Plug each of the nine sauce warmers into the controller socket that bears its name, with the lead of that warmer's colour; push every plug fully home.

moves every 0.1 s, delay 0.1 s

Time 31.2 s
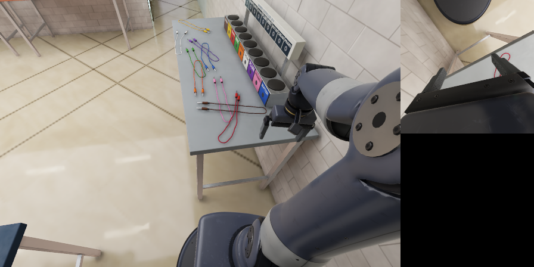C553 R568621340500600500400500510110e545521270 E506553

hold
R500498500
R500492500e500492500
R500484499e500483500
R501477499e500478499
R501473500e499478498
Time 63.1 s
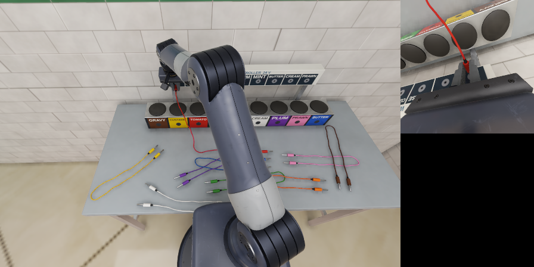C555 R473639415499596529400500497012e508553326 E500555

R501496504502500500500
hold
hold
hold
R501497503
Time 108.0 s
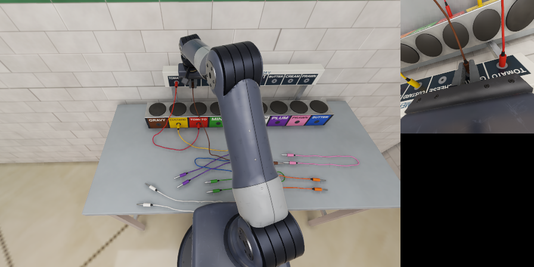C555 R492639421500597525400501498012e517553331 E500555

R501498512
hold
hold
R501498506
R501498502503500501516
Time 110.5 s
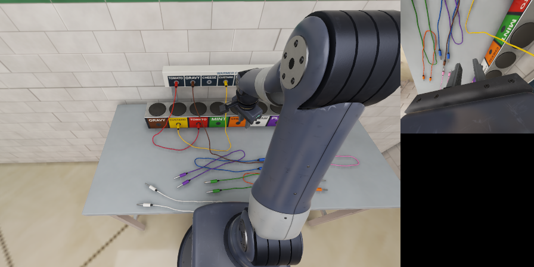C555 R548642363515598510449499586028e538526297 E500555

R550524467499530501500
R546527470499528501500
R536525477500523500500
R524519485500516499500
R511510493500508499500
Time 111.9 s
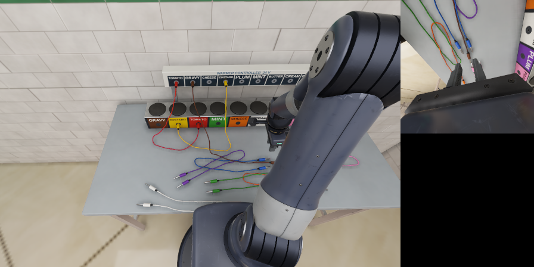C555 R573656347516599500501500600028e550528301 E500555

hold
R508513499500501501500
R517528498500503501500
R526543498499504500500
R530549497500504500500
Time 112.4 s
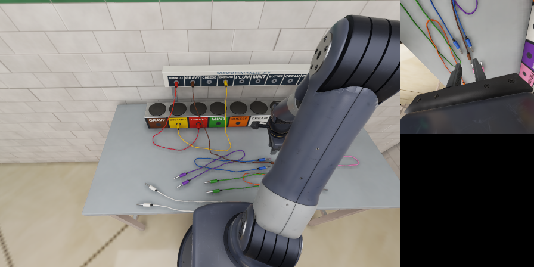C555 R578665347515599500504500600028e553531306 E500555

R526543497500504500500
R519531497500503500500
R510515498
R503504499
hold
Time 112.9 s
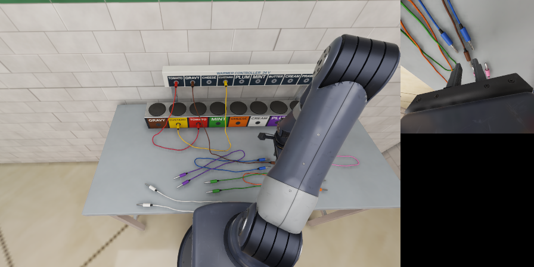C555 R588682345515599498509501600028e565544320 E500555

hold
R500512499500502499500
R501523500501503499500
R501526501
R501523500
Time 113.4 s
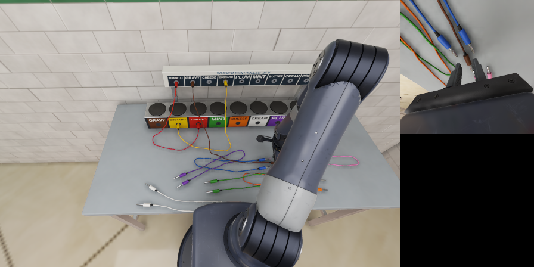C555 R588688346516599499511500599028e567548323 E500555

R500516499
R500508499
R500502500500501500500
hold
hold
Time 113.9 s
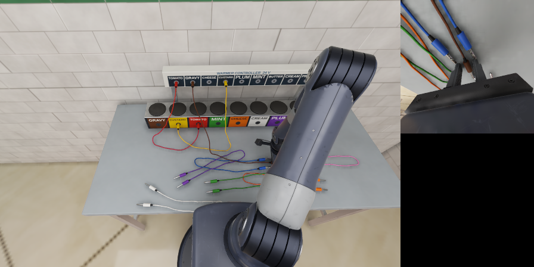C555 R588694346515599498512500599028e569554328 E500555

R500502500500500500472
hold
hold
hold
hold
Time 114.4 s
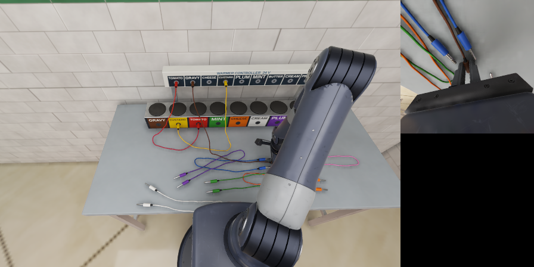C555 R588694346515599498512500599012e569554328 E500555

hold
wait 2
R500487499500500499500
R500473499500500497500
R500464499499500490500
R497461499498500483500
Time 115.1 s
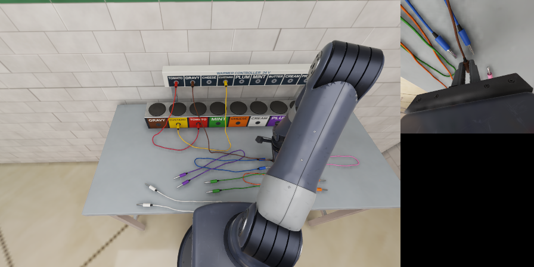C555 R588686346519598498512500599012e567549325 E500555

R481458501498500484500
R465458502499500489500
R453461502499500494500
R447465502499499498500
R443471503500496500500
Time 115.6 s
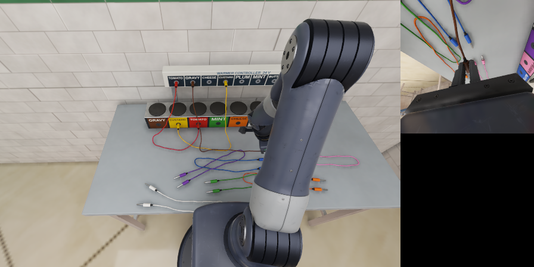C555 R569663347540591496511500599012e542533311 E500555

R439477504500492501500
R435485504499487501500
R435493505499484501500
R434499506500480501500
R434505506500477501500
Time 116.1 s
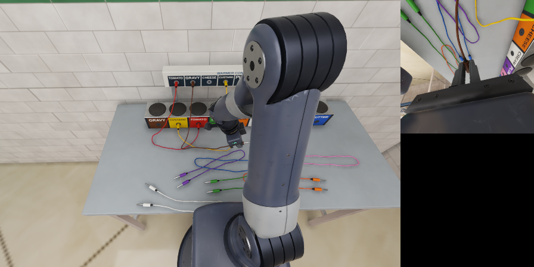C555 R538655349541591504490500599012e528530304 E500555

R434509507499474501500
R433512507499473501500
R433514507500472501500
R434514507500472502500
R434514506499473501500
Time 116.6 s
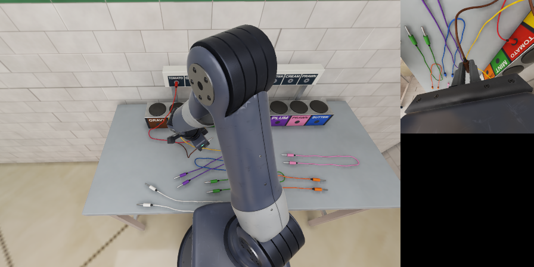C555 R499661353533591524440500580012e507535304 E500555

R433514506499472501500
R433515508500471501500
R436515511500471501500
R438519516500469501500
R441522522500467501500
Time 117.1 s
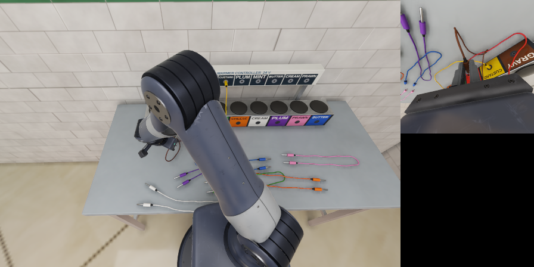C555 R467668358518592536410501543012e493543304 E500555

R452526529500469501500
R464528535500473501500
R480525533500483501500
R493520526500492500500
R499511514
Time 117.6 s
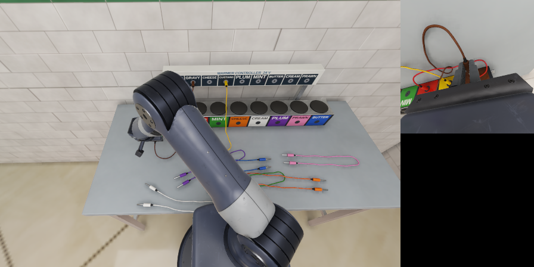C555 R446682373500592540400501499012e484559314 E500555

hold
R501499500
hold
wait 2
R502499500
hold
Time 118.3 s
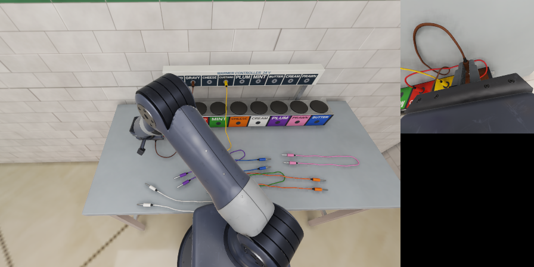C555 R446684375500592540400501498012e483562316 E500555

hold
R501499499
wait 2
R501501502495500500500
R501502504491500500500
R501502505489500501500
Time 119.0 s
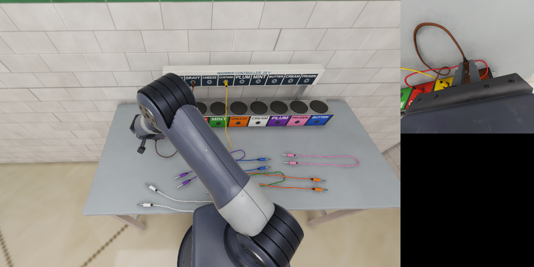C555 R446684376500594535400501498012e483563317 E500555

R500502505490499501500
R501502505491499500500
R501502505491500500500
R500501505492500500500
R500501505493500500500
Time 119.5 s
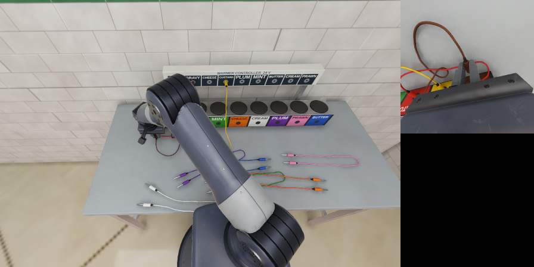C555 R446686380500599517400500497012e486568324 E500555

R500500506495500501500
R501500506496500501500
R501499508
R501499510499500500500
R501499510
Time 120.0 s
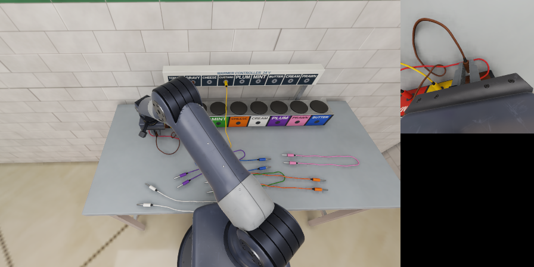C555 R446686383499599510400499497012e487572327 E500555

R501499509
R500499508501500500500
R500499506
R501499503
hold
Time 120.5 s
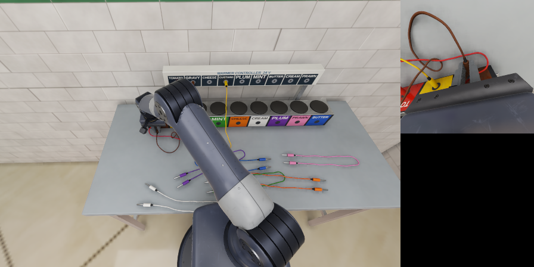C555 R446686388499599510400500497012e487575329 E500555

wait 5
R500499499
hold
hold
R500499504501500500500
R500499509
R500498512502499500500
R500498515
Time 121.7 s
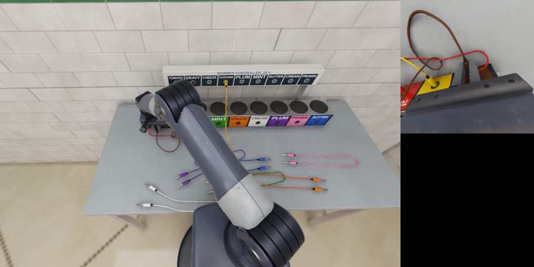C555 R446687390500599511400500498012e487576330 E500555

R500498518503500501500
R499498523504500502500
R499498520505500502500
hold
hold
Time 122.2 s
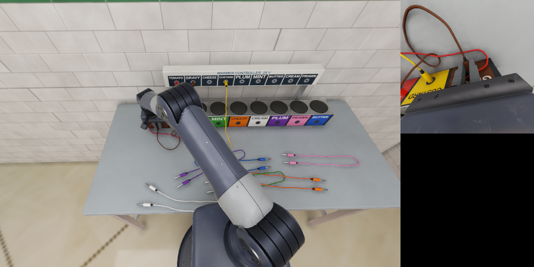C555 R446687395500599512400500498012e487580332 E500555

R500497504
R500497502503500501516
R500497501
hold
hold
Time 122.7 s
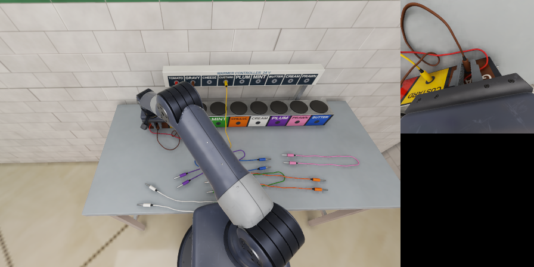C555 R446686395499599514400500498023e487579331 E500555

R501496498
R501486494
R501476488
R501471472
R503471456
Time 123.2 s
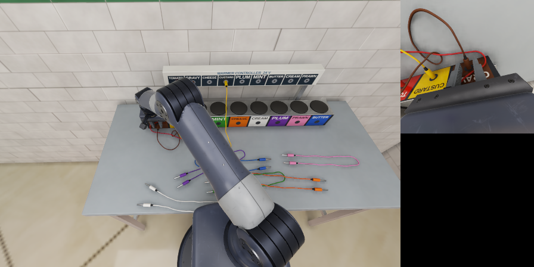C555 R446680391499599515400499498028e488569326 E500555

R509473447500498500500
R517477446501496499500
R533483454501492499500
R547489462502488500500
R556495472502486501500
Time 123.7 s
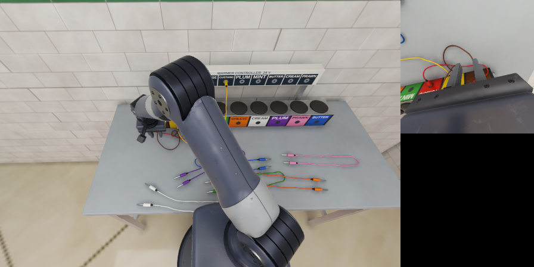C555 R456668365498599517401500488028e497545311 E500555

R558498477502485500500
R561499481502484500500
R562500483502484500500
R562500487502484500500
R562500491501484500500
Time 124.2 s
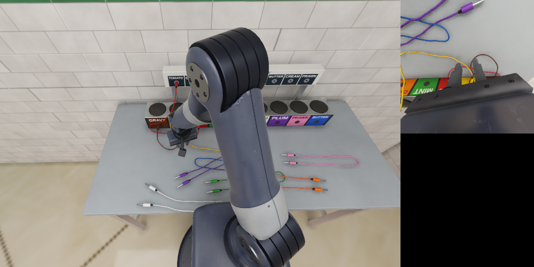C555 R488667354491598519408500460028e515534307 E500555

R563501496501484500500
R563501499501484500500
R563502502500484500500
R564502504500484500500
R564502505500483499500
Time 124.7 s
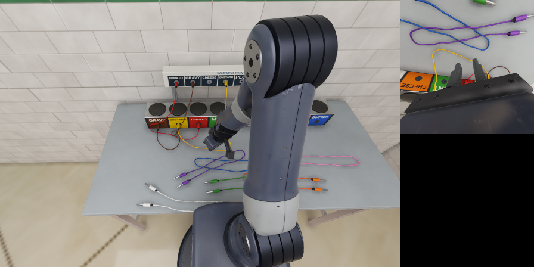C555 R518667353485597518422499438028e532532309 E500555

R563502504500483499500
R564503504500484499500
R564503505500484499500
R563502505500484499500
R564502505500484499500
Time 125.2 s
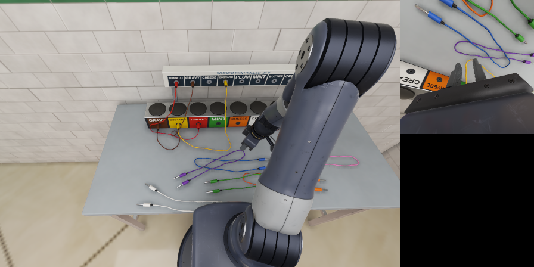C555 R552669355481597513443499418028e553535312 E500555

R563503504500483499500
R564504504500483499500
R563507503500484499500
R561512502500484499500
R559517501500484499500
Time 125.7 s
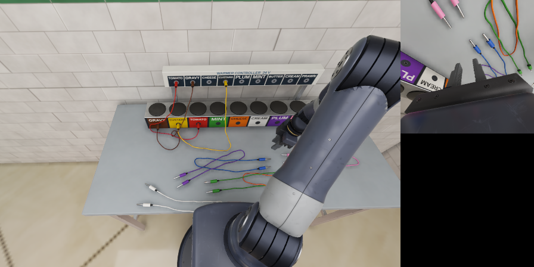C555 R586671357478597506470500404028e573543314 E500555

R553521500500485499500
R540520499500488499500
R527516498500492500500
R513509498
R504503499500499499500
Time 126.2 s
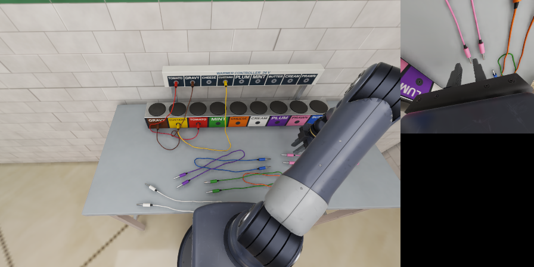C555 R611681357477597501495499400028e588558318 E500555

hold
hold
hold
hold
R499499500
R498499500
